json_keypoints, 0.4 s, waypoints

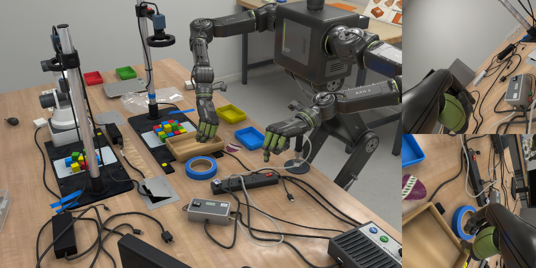R 530 47 81, 43 -10 -90, -12 98 -17, 17, tips 15 31 124, 21 63 125, 4 63 125, -13 64 122, -28 65 109. L 499 414 193, 53 17 -83, -85 8 -53, 0, tips 21 -44 80, 17 -48 125, 6 -44 74, -10 -40 66, -22 -39 60. Base. Camera 1064 1195 846, -36 -78 -51, -89 44 -5
{"right": {"points": [478.9, 59.5, 188.6, 532.5, 28.9, 84.0, 528.0, 65.2, 77.7], "thumb": [15.3, 30.8, 123.9], "index": [20.7, 63.0, 124.9], "middle": [4.3, 62.8, 124.8], "ring": [-12.9, 63.8, 121.8], "little": [-27.8, 65.2, 109.5]}, "left": {"points": [435.6, 393.7, 292.4, 491.0, 414.7, 187.6, 507.9, 413.1, 198.2], "thumb": [21.2, -44.0, 80.2], "index": [17.2, -48.0, 124.6], "middle": [5.8, -43.7, 74.2], "ring": [-10.3, -40.2, 66.3], "little": [-22.4, -39.0, 59.6]}, "base": [0.0, 0.0, 0.000]}

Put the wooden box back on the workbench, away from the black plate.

{"right": {"points": [478.6, 59.4, 188.8, 532.3, 28.6, 84.3, 527.7, 65.2, 77.8], "thumb": [15.5, 30.4, 123.9], "index": [20.6, 63.1, 124.9], "middle": [4.3, 63.0, 124.8], "ring": [-12.9, 63.7, 121.8], "little": [-27.8, 65.0, 109.5]}, "left": {"points": [383.1, 419.3, 306.0, 438.2, 440.1, 200.9, 455.1, 438.5, 211.4], "thumb": [21.5, -44.4, 80.7], "index": [17.1, -47.5, 124.6], "middle": [5.8, -43.7, 74.1], "ring": [-10.3, -40.2, 66.2], "little": [-21.8, -38.3, 60.1]}}
